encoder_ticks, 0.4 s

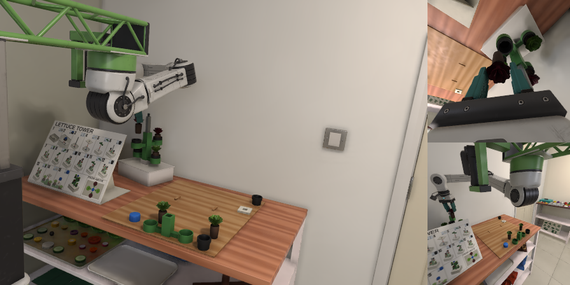R joints 11 106 -95 81 -82 92 -66, 805 255 308, 11 -13 -99, 71 71 -1, 44. Torso joints 498. Base. Camera -458 -707 570, 89 40 -21, 43 -90 10
2177,3258,969,2973,1117,3098,1297,44,498,0,0,2048

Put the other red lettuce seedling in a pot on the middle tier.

2142,3234,948,2929,1095,3080,1286,44,499,0,0,2048
